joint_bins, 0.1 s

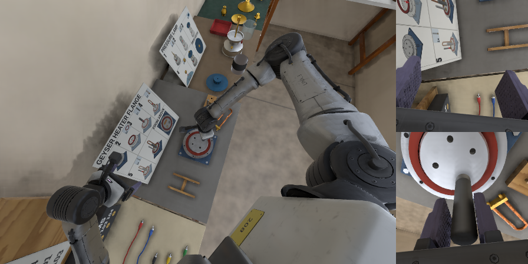R joints 72 50 -120 114 57 -58 -166, 371 -249 963, 0 0 -100, 89 -45 0, 31. L joints 21 21 -27 129 47 -107 151, 406 104 1144, 17 -41 -90, -98 -16 -11, 94. Torso joints 562. Base. Head -44 69. Camera 200 -39 1685, 26 -25 -93, -70 -71 0

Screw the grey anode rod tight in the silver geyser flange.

128 128 128 128 128 128 128 2 128 128 128 128 128 128 128 255 128 128 128 128 128 128
